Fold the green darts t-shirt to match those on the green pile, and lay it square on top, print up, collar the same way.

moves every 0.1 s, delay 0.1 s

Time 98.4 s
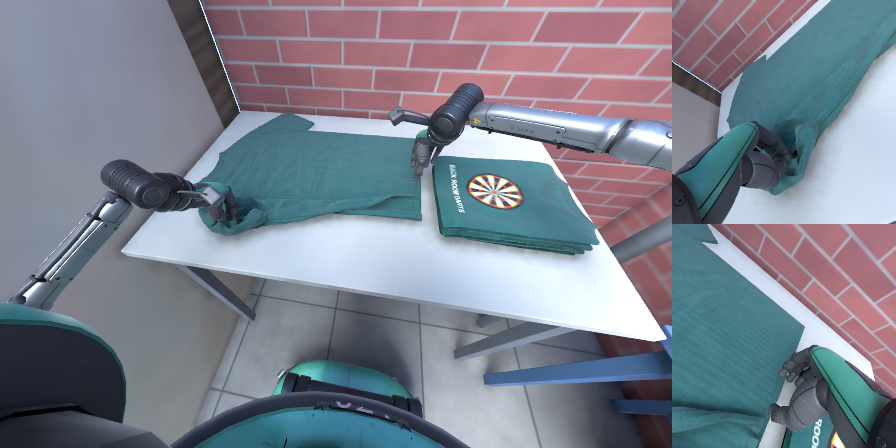C552 R551597370498600492518509598041t515519624i521574625m504575625r487575621l472577609e594530279 L433603333498600493482493402000t513446618i523445625m504440627r488450622l472449609e387573242 E510545

L497496486495500501500
L497497485495500501500
L497497485495500501500
L498498485496500500500
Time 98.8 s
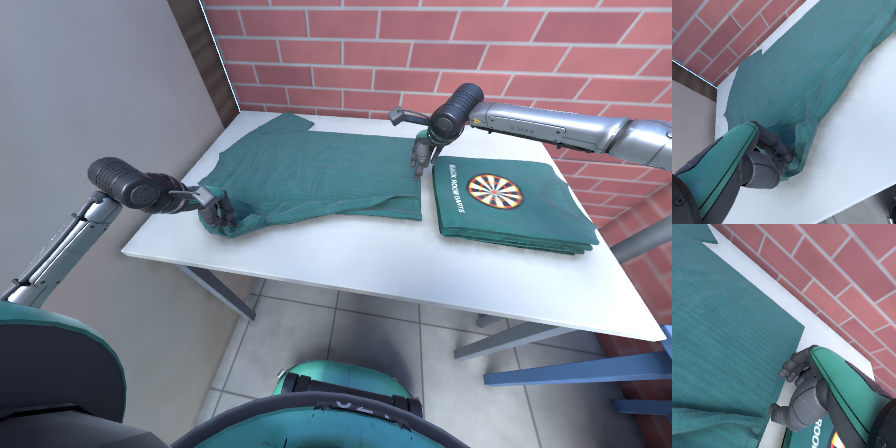C552 R551597370498600492518509598041t515519624i521574625m504575625r487575621l472577609e594530279 L432601327497599486483486403000t513445618i523445625m504440627r488450622l472449609e386572240 E510545

L498498486497500500500
L498499487497500501500
L498499488497500501500
L498499490497500501500
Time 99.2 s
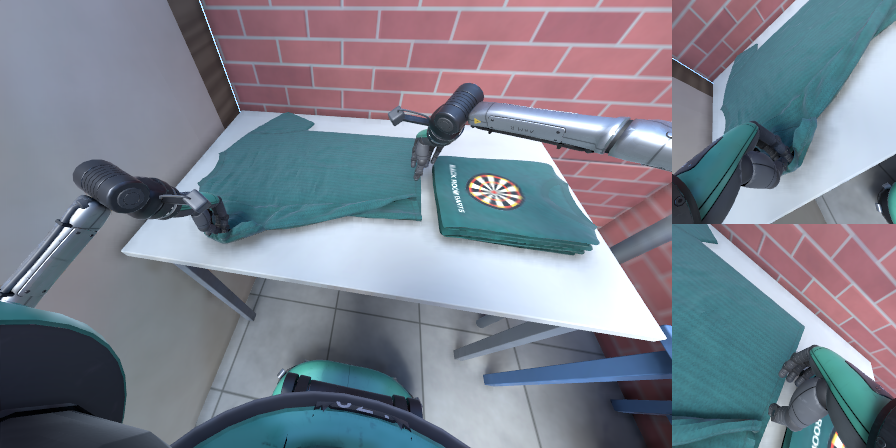C552 R551597370498600492518509598041t515519624i521574625m504575625r487575621l472577609e594530279 L431600321497598482483482403000t513445618i523445625m504440627r488450622l472449609e386572237 E510545

L499499492497500500500
hold
hold
hold
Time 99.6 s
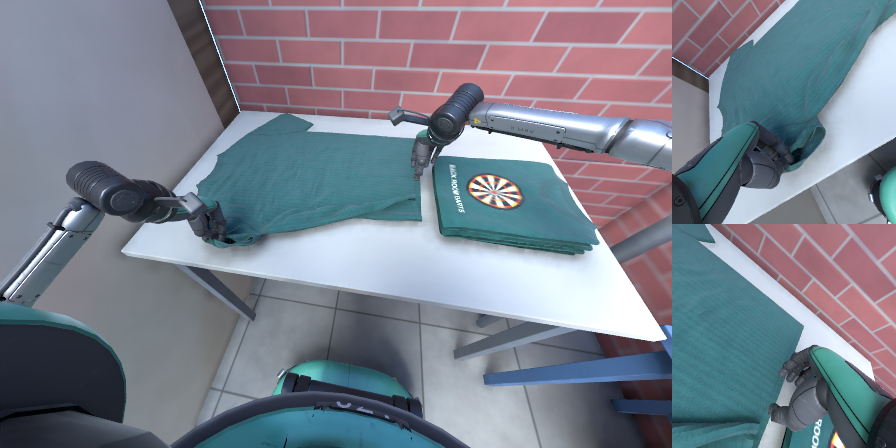C552 R551597370498600492518509598041t515519624i521574625m504575625r487575621l472577609e594530279 L431600319497598479483479404000t513445618i523445625m504440627r488450622l472449609e386572236 E510545

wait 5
R500500499t500501500i500499500m500499500
R498500496500498500500m500499500r500496500l500496500
R496500492501497500500t501512498i500494499m500497499
R495500489501495500500t500502500i500498500m500498500r500499500l500498500
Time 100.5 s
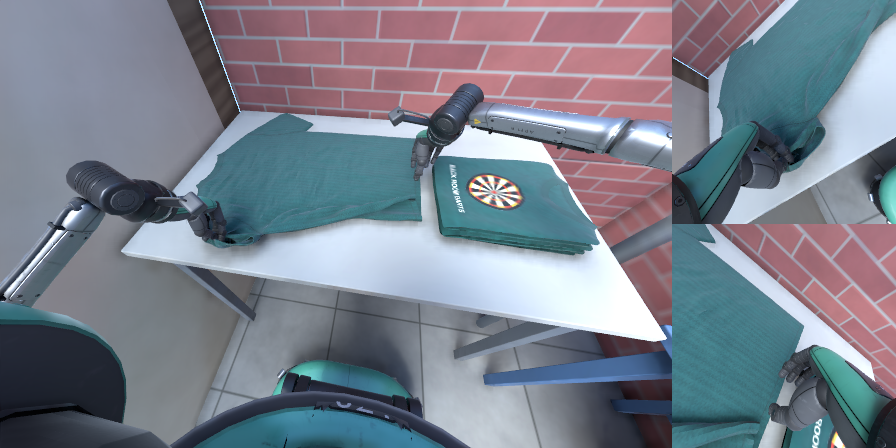C552 R551597369498600492516509598039t515520624i521573625m504574625r487573621l472574609e595530278 L430600319497598479483479404000t513445618i523445625m504440627r488450622l472449609e386572236 E510545

R495501487502494500500t500509498i500495499m500497499r500499500l500499500
R494502486502493500500t502521494i500489498m500493499
R493503485502493500500t500501500i500499500m500499500
R493504485501493500500t499491502i500504501
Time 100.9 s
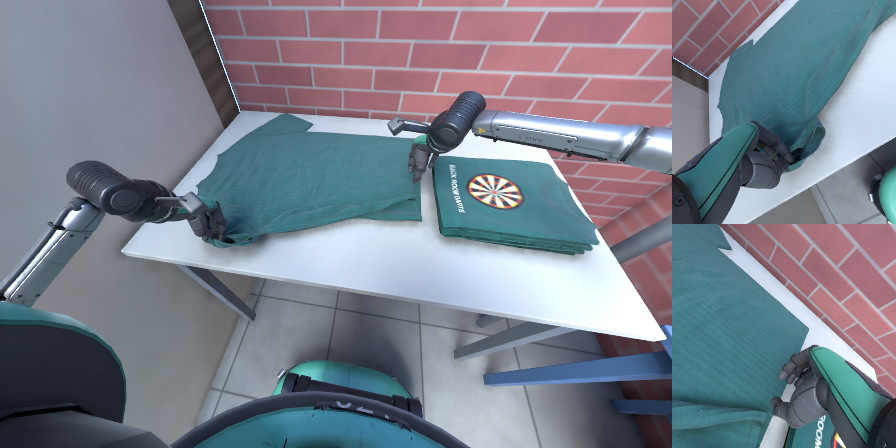C552 R548598364499600494508506600014t516537621i521564624m504568624r487571621l472573609e599530275 L430600319497598479483479404000t513445618i523445625m504440627r488450622l472449609e386572236 E510545

R493505485501492500500m500502501
R493506487502492500500
R495508489502493500500
R496510491501495500500
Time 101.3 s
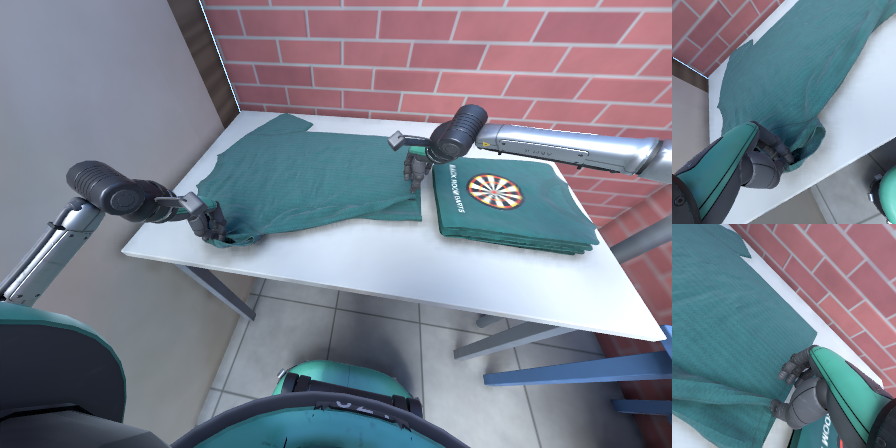C552 R546600359500600497498503600031t515524624i521570625m504570625r487571621l472573609e602531273 L430600319497598479483479404000t513445618i523445625m504440627r488450622l472449609e386572236 E510545

R497511493501495500500
R498511495501496500500
R498512496501496500500
R499511497501497500500
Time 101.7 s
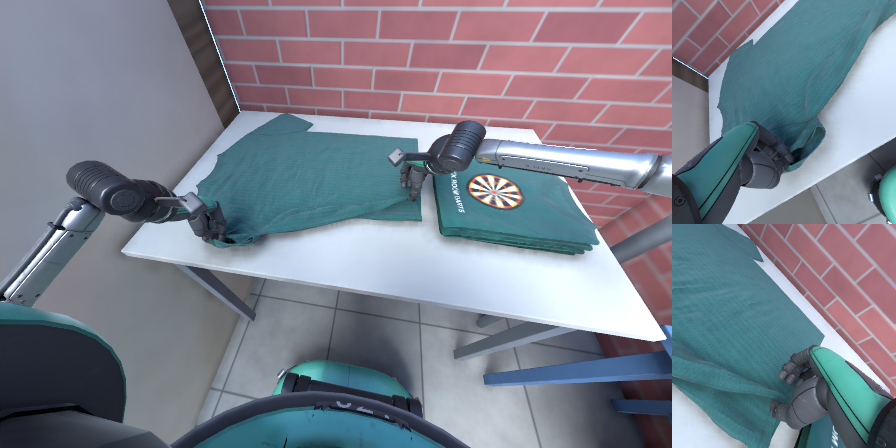C552 R545605356500600498491502600032t515524624i521570625m504570625r487571621l472573609e603533272 L430600319497598479483479404000t513445618i523445625m504440627r488450622l472449609e386572236 E510545

R499510498501497500500
R499509499501497500500
R499508499
R500504499501499500500
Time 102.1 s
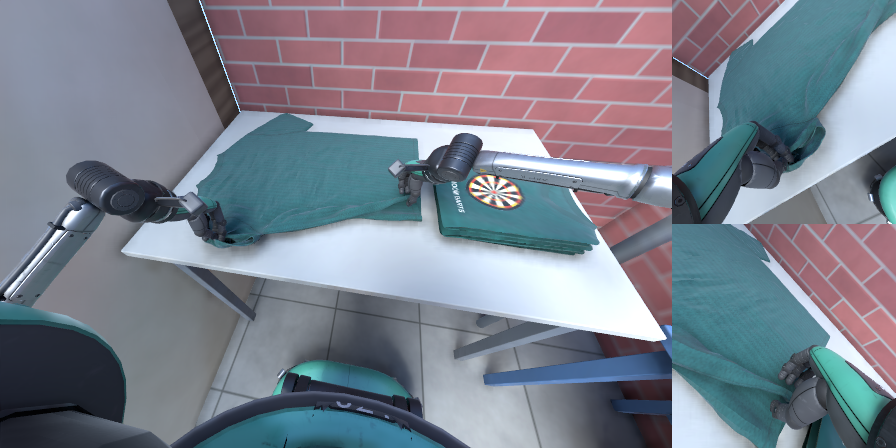C552 R544609356500600499487501599032t515524624i521570625m504570625r487571621l472573609e603534272 L430600319497598479483479404000t513445618i523445625m504440627r488450622l472449609e386572236 E510545

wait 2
R500500500
hold
Rt500501500r500497500l500497500
Rt501510498i500496499m500498499
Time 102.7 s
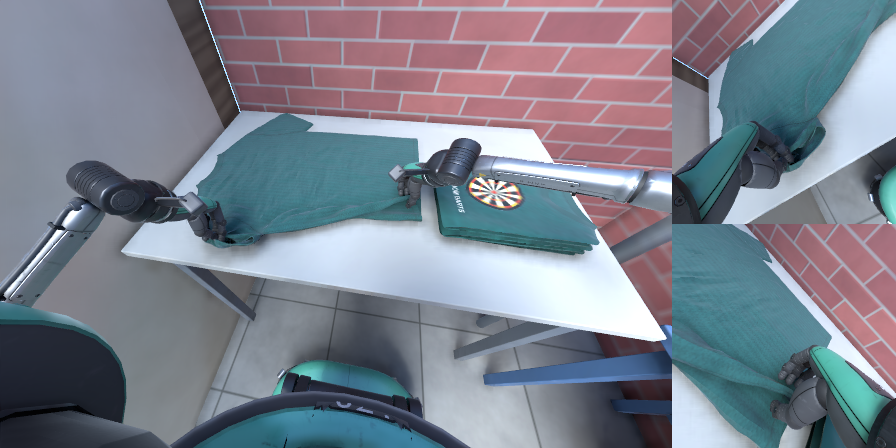C552 R544610356500600500487500599032t515524624i521570625m504570625r487571621l472573609e603535271 L430600319497598479483479404000t513445618i523445625m504440627r488450622l472449609e386572236 E510545

Rt500502500i500498500m500498500r500499500
Rt501507499i500496500m500498500r500500501
Rt502517495i500491498m500495499
Rt500501500i500499500m500499500r500499500
